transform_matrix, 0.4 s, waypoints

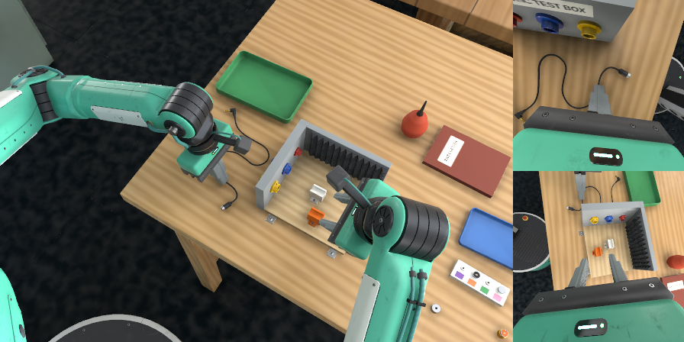R 646 87 142, -13 54 -83, 78 57 25, 40. L 502 280 19, 14 -18 -97, -82 -57 -1, 0. Camera 430 -153 883, 15 43 -89, 93 -37 -2
right matrix: -0.613 0.780 -0.126 0.646 0.619 0.573 0.538 0.087 0.492 0.251 -0.834 0.142; gripper: 0.040
left matrix: 0.548 -0.825 0.140 0.502 -0.805 -0.566 -0.180 0.280 0.228 -0.014 -0.974 0.019; gripper: 0.000

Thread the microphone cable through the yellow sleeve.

right matrix: -0.612 0.780 -0.127 0.647 0.619 0.573 0.538 0.087 0.492 0.251 -0.834 0.141
left matrix: 0.529 -0.839 0.126 0.483 -0.818 -0.543 -0.188 0.296 0.226 -0.004 -0.974 0.016; gripper: 0.020
